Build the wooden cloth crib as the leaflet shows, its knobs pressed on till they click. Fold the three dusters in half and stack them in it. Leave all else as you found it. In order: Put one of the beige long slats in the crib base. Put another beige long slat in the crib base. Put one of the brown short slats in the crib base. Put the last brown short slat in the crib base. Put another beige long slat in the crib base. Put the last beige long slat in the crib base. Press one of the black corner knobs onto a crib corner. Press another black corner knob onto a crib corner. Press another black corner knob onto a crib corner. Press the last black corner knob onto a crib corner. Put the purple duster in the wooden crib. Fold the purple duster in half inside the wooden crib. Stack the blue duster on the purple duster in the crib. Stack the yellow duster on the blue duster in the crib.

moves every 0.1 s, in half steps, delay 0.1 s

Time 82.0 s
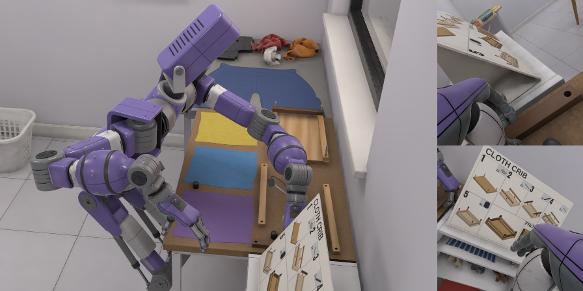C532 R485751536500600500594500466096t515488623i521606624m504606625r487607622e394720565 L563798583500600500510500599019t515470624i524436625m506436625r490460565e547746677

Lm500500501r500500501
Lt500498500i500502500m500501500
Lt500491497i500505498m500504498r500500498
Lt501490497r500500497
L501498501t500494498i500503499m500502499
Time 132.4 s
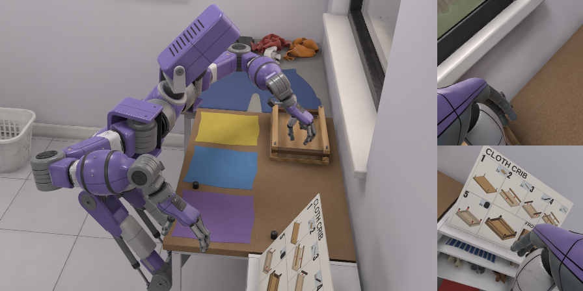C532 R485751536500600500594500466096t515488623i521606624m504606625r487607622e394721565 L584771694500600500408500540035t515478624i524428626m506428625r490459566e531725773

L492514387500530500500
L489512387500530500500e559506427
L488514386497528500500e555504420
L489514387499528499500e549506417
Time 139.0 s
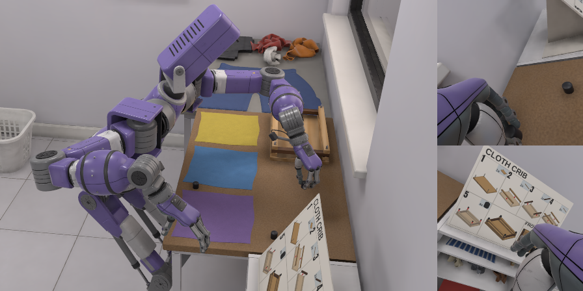C532 R485751536500600500594500466096t515488623i521606624m504606625r487607622e394721565 L581776638501600500436500577013t515469624i524443626m507440625r490457556e557729729

L516478607501482501500e468488588
L518480609500480500500t501486496i498507498m499508497e462488586
L519484607500480500500t501489497i498506498m499507497e458490581
L522486607500480500500
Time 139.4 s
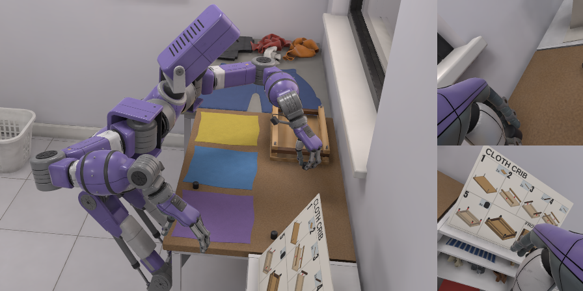C532 R485751536500600500594500466096t515488623i521606624m504606625r487607622e394721565 L585772660501600500426501567013t515469624i524442626m506440625r490457556e551727748

L522490607501480501500
L522496610501478501500
L522498607501478501500
L525498610500478500500
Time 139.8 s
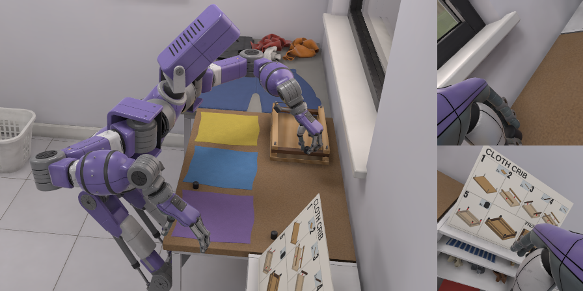C532 R485751536500600500594500466096t515488623i521606624m504606625r487607622e394721565 L589770682500600500417500556014t515470624i523443626m506440625r490457556e540726763

L525498607500480500500
L526500608501480499500
L525500607503478500500
L523500608501478501500
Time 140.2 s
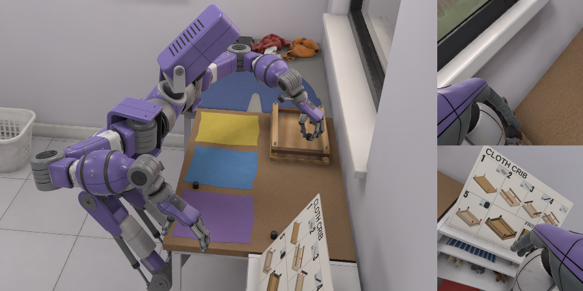C532 R485751536500600500594500466096t515488623i521606624m504606625r487607622e394721565 L595770704501600500410500543014t515470624i523443626m506440625r490457556e529726774

L523498608500478500500
L525498607500478500500
L526500608500478500500
L528502607500480500500t500487496
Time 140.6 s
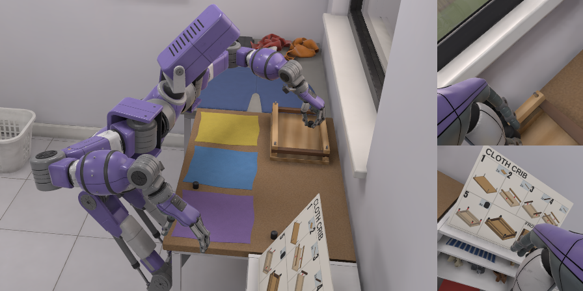C532 R485751536500600500594500466096t515488623i521606624m504606625r487607622e394721565 L599770726500600500404500528012t515470624i523444625m506440625r490457556e519725781

L530504607501482499500
L532506605501486499500
L533508604501490499500t500486496m500508497
L536510604500490500500t501484495i499506497
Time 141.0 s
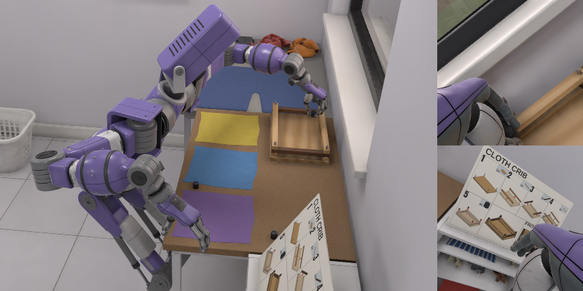C532 R485751536500600500594500466096t515488623i521606624m504606625r487607622e394721565 L606771748500600500401500517012t515469624i523444625m506440625r490457556e514724784

L538514605500490500500t501483494i499507497m500509496
L539514604500490500500
L537512602501492499500t501484495i499506498
L533510590501492499500
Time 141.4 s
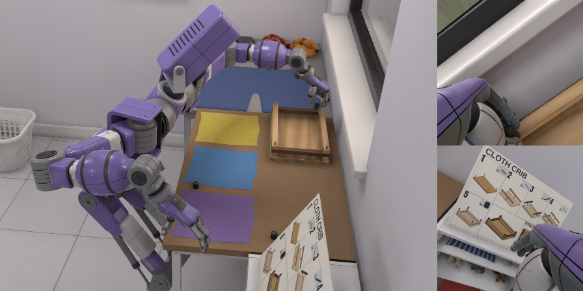C532 R485751536500600500594500466096t515488623i521606624m504606625r487607622e394721565 L613773770500600500401500510012t515468624i524444625m506440625r490457556e515725783

L527508573501492499500
L522508558
Re501500501 L515506539e520496488
L508502521501498501500
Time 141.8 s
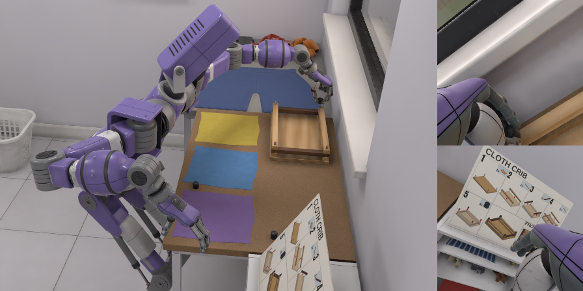C532 R485751536500600500594500466096t515488623i521606624m504606625r487607622e394721565 L618775784500600500400500506012t515469624i524444625m506440625r490457556e520726780

Lt500487496i499505498m500508496
Lt500489497i499504499m500507497
L500500500501500499500
Li499503499
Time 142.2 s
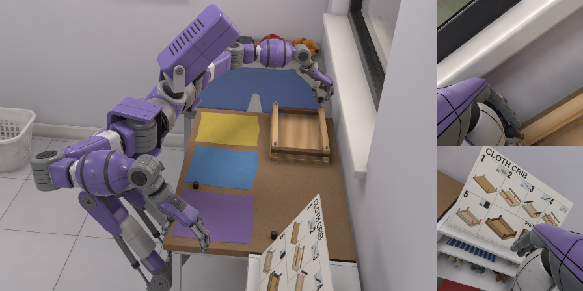C532 R485751536500600500594500466096t515488623i521606624m504606625r487607622e394721565 L619775786500600500400500506012t515469624i524444625m507439625r490457556e522725779

Lm499507497
hold
L501502499499500499500
L504504498
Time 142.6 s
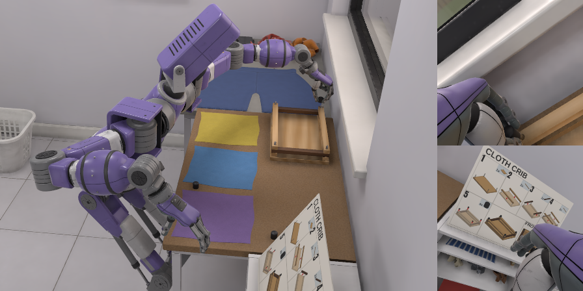C532 R485751536500600500594500466096t515488623i521606624m504606625r487607622e394720565 L619775786500600501400500506012t515469624i523443625m506440625r490457556e522725779

L507506496500500497500
L507510496
L506510497500500497500
L504508498
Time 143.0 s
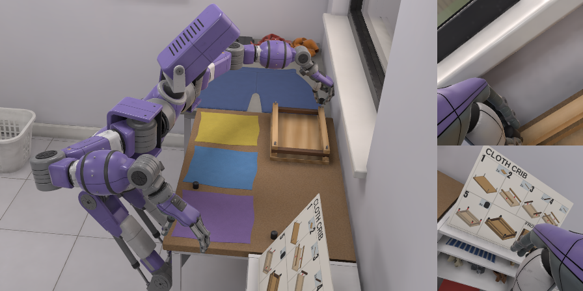C532 R485751536500600500594500466096t515488623i521606624m504606625r487607622e394720565 L620777785502600501400502506012t515469624i523443625m506440625r490457556e522726779

hold
L501504499
L500504500
L500506500
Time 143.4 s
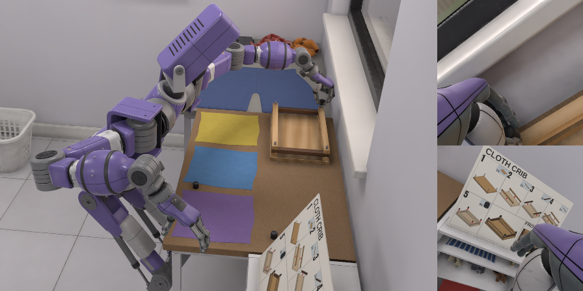C532 R485751536500600500594500466096t515488623i521606624m504606625r487607622e394720565 L621778785503600500400503505012t515469624i523443625m506440625r490457556e522726779

L500506500
L500506500
L500508500
L500508500
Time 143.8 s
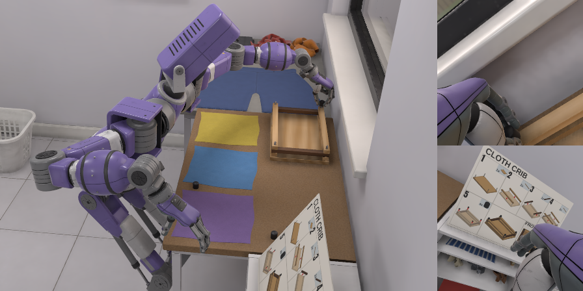C532 R485751536500600500594500466096t515488623i521606624m504606625r487607622e394720565 L621779785503600500400503506012t515469624i523443625m506440625r490457556e522726779

hold
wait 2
L500504500
L500506500
L500508500
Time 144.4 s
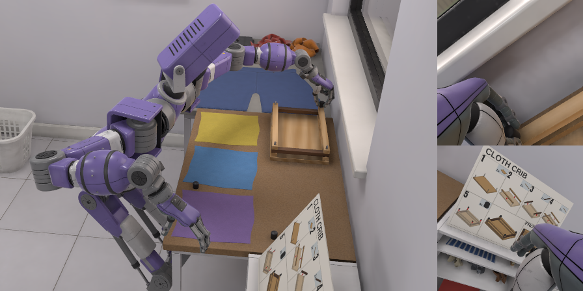C532 R485751536500600500594500466096t515488623i521606624m504606625r487607622e394720565 L621780785503600500400503505012t515469624i523443625m506440625r490457556e522727779

L500508500
L500508500
L500508500t500488496m500507497
Lt500486496i500504499m500508497
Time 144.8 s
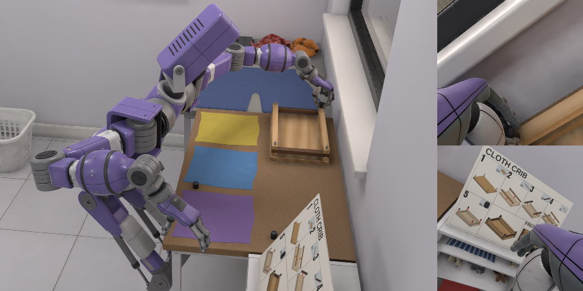C532 R485751536500600500594500466096t515488623i521606624m504606625r487607622e394720565 L621781785503600500400503505012t515469624i523444625m506440625r490457556e522727779

Lt500484495i500505498m500509496
Lt500483494
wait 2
L500504500
L500500500t500488496i499503499m499507497
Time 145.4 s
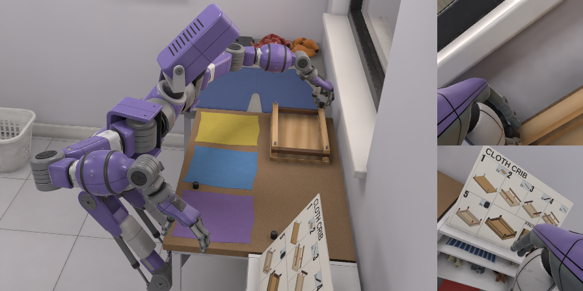C532 R485751536500600500594500466096t515488623i521606624m504606625r487607622e394720565 L621781785503600500400503505011t515469623i524444625m506440625r490457556e522727779

Lt500496499i500501500m500503499
Lt500501500i500499500m501500500
Lt500501500i500499500m500499500
Lt500502500i500498500m500498500
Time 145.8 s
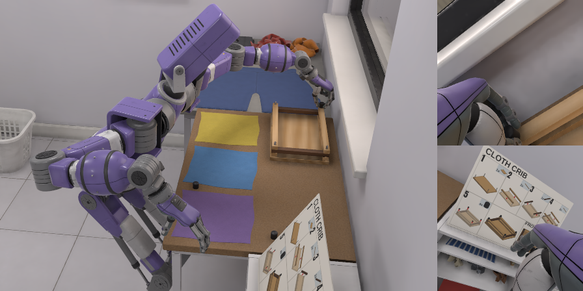C532 R485751536500600500594500466096t515488623i521606624m504606625r487607622e394721565 L621781785503600500400503506013t515470624i524444625m507439625r490457556e522727779

Lt500502500i500497500m500498500
Lt500504500i500494500m500495500r500501501
Lt500505500i500491500m500495500r500501505
Lt500502500r500503507
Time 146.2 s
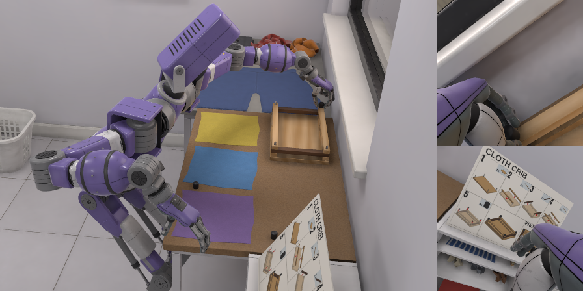C532 R485751536500600500594500466096t515488623i521606624m504606625r487607622e394721565 L621781785503600500400502506019t515472624i524440625m507436625r490457556e522727779

Lt500500501r500502507
Lr500501505
Li499499500r500500503
Lr500500502
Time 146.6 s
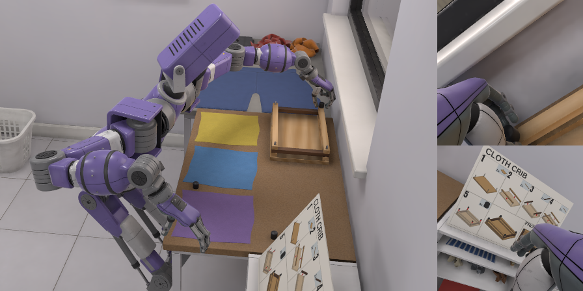C532 R485751536500600500594500466096t515488623i521606624m504606625r487607622e394721565 L621781785503600500400503506027t515475624i524433625m507432625r490460564e522727779

hold
hold
L500494503
L500490503
L502488504500500503500
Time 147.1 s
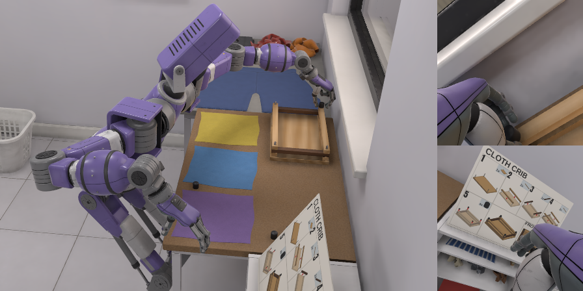C532 R485751536500600500594500466096t515488623i521606624m504606625r487607622e394721565 L621781785503600500400503506027t515474625i523432625m507432625r490460566e522727779

L500490503500500506500
hold
hold
hold
